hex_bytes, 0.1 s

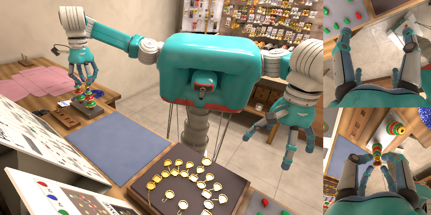R -277 286 636, 0 100 -1, 74 0 68, 30, tips 0 -21 123, 22 0 123, 0 21 123, -22 0 123. L 302 310 343, 0 100 1, -97 0 25, 126, tips 0 73 123, 73 0 123, 0 -73 123, -73 0 123. Base. Camera 431, 2 53 85, 100 -3 0

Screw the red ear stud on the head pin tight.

8058058057FC8027D9CC38008317FF7C78007FF8007D87FF83D800803800800800800800800000800800800800800800800800800800800800800800800
